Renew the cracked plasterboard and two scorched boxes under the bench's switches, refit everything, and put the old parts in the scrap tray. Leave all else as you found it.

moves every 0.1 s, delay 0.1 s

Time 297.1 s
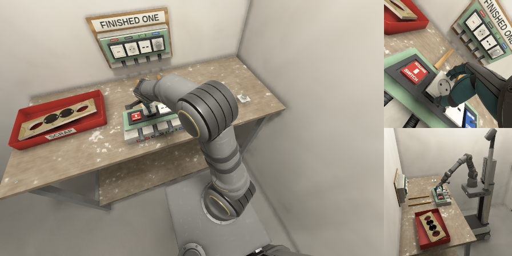C556 R449634370500600500466500594053t513509605i520574606m506574605e507552293

R506503498
R504507499501500504500
R502510500501500502500
R501510500501499502500
R501507500501500502500
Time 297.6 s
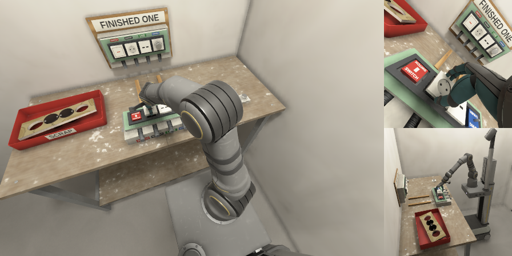C556 R450635369493600502466495594053t513509605i520574606m506574605e508551292

R501504501
R499502502
R496501503
R496502503500500501500
R498502502
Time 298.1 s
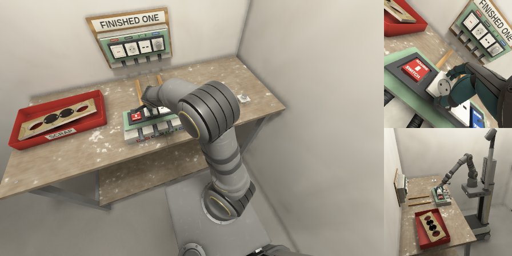C556 R450638370492600503466494594053t513509605i520574606m506574605e507552292

R500502501t504539488m498479496
R501502501
R502502502500500499500
R503501502501500498500
R503501499501500497500
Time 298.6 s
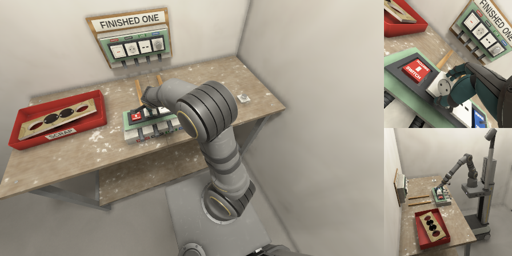C556 R449638370491600503466494594053t513508605i520574606m504573605e506552293

R503501496501500497500
R502501495500500497500
R501502496499500496500
R499502498497500497500t502537489
R499502499496500497500
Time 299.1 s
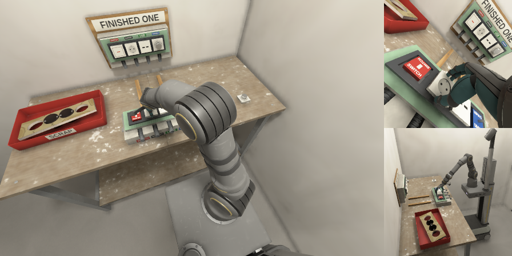C556 R450639369495600504465494593053t514510604i520575605m504575606e506552291

R500502501496500498500
R501502502
R501502502497501499500
R501502502
hold
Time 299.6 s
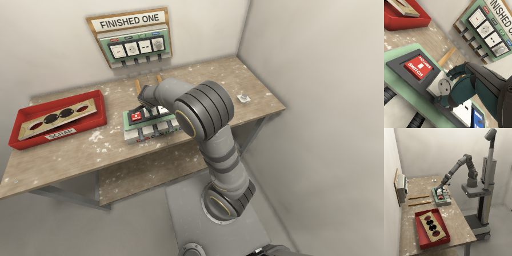C556 R449640369498600500465499594053t513510604i520575605m504575606e505553294

R501500501
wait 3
Rt500520497i500489500m500488499
Rt500501500i500500501m500499500
Rt500499500i500501500m500501500
Rt500499500i500502500m500502500
Rt500499500i500502500m500502500
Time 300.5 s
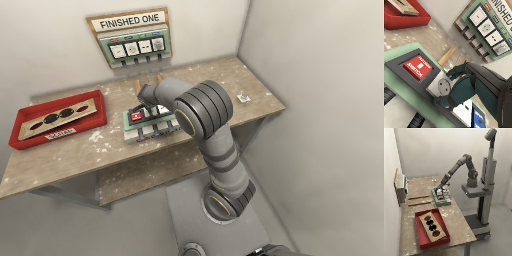C556 R449640370498600499466501594056t514508605i520576606m504576606e505553294

Rt500498500i500502500m500502500
Rt500490499i500508500m500508500
Rt499491500i500506500m501507500
Rt499494500i500503500m501504500
Rt499499500i500498499m501499499
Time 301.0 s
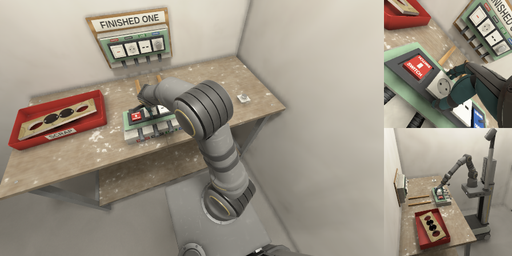C556 R450640370498600499466501594069t514501604i520584606m504582606e505553294

Ri500496499m501497499
Ri500496499m500496499
Ri500498500
Rm500499500
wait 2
R502491501
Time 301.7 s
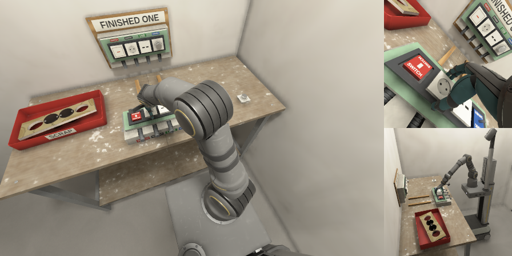C556 R449640370498600499466501594069t513499604i520580605m505580605e505553294

R504477502
R516468508
R533470517
R549480525
R559490529500500499500
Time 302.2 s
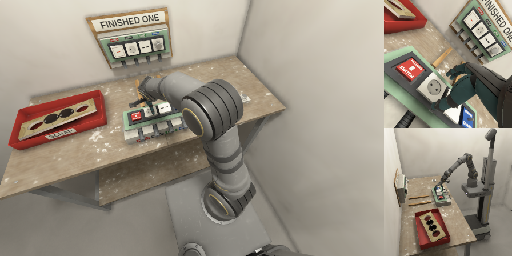C556 R454632372498600499466500594069t513499604i520580605m505580605e510551293

R563496529
R564499527
R565500523
R567500520500501499500
R568501515
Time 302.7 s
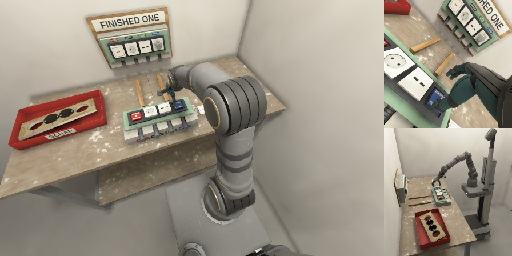C556 R479629383499600499466501594069t513499604i520580605m505580605e519550294

R568502511
R566509507
R563519505501500499500
R552533503
R538545502
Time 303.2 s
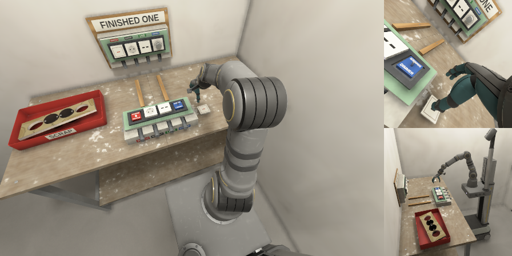C556 R504631388499600499467501594069t513499604i520580605m505580605e527549295

R522547501
R510542501
R504529501
hold
R500506500500501500500
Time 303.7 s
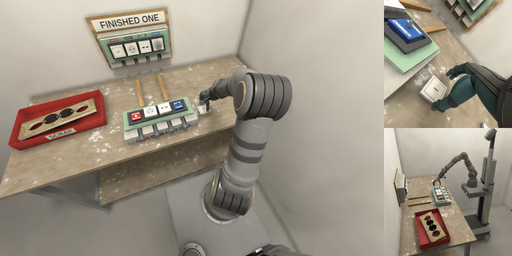C556 R517649388500600500467500594069t513499604i520580605m505580605e534554303

hold
hold
R500499500
hold
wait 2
R499508503500499500500
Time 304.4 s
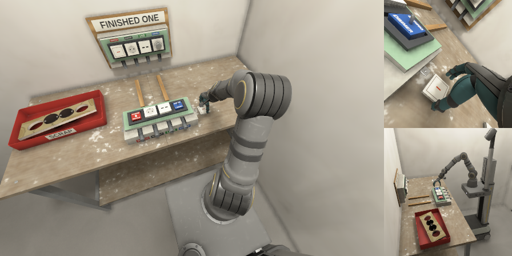C556 R517650388500600500467500595069t513499604i520580605m505580605e534554304

R499516504500498500500
R499520504
R499518502
R500511501
hold
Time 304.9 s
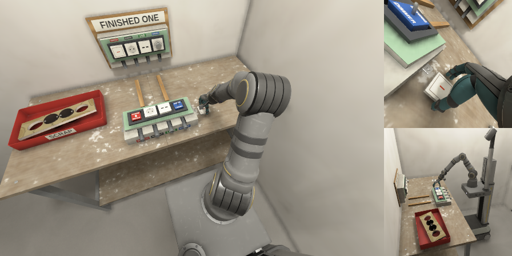C556 R517656389500600500466500594069t513499604i520580605m505580605e537557308

hold
hold
Rt500504500i500497500m500497500
Rt500506500i500495500m500495500
Rt500506500i500495500m500495500
Rt500506500i500495500m500495500
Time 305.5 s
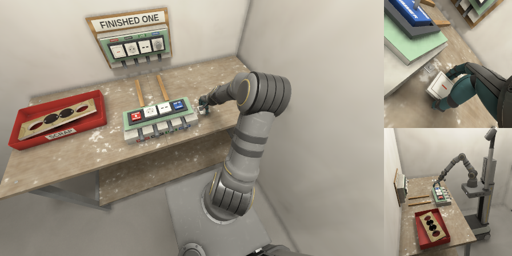C556 R517657389500600500466500594063t513502604i520577605m505578605e537557309

Rt500506500i500495500m500495500
Rt500501500i500499500m500495500
Rt500508500i499497500m500497500
Rt501524498i499489500m500491499
Rt503538492i499482498m500484497
Rt503539490i499480498m500482496
